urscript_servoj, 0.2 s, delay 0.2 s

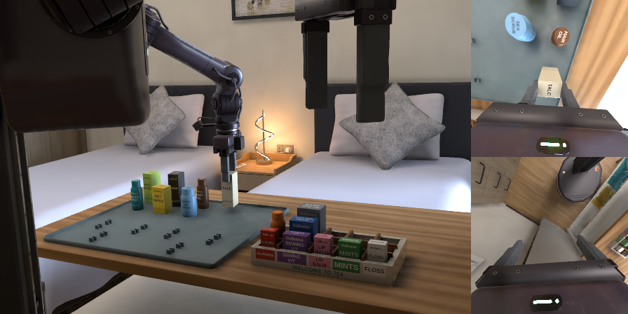R joints 26 134 -14 135 -71 39 126, 290 -383 404, 0 0 -100, 0 100 0, 110. L joints 89 80 -121 66 -60 12 48, 375 630 111, 0 0 -100, 52 85 0, 43. Torso joints 878. Base. Camera 105 -828 448, 19 96 -19, 98 -20 -4
servoj([0.4542, 2.3377, -0.2498, 2.3553, -1.2392, 0.6809, 2.1961]) # right
rq_move(0) # right
servoj([1.5591, 1.3923, -2.1151, 1.1488, -1.0513, 0.2111, 0.8394]) # left
rq_move(156) # left
set_torso([0.878])
set_base([0.000, 0.000, 0.0000])

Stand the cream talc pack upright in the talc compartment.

servoj([0.4511, 2.3371, -0.2491, 2.3531, -1.2387, 0.6802, 2.1954]) # right
servoj([1.6490, 1.4620, -2.0158, 1.4076, -1.2028, 0.0625, 0.9598]) # left
rq_move(161) # left
set_base([0.000, 0.000, 0.0001])
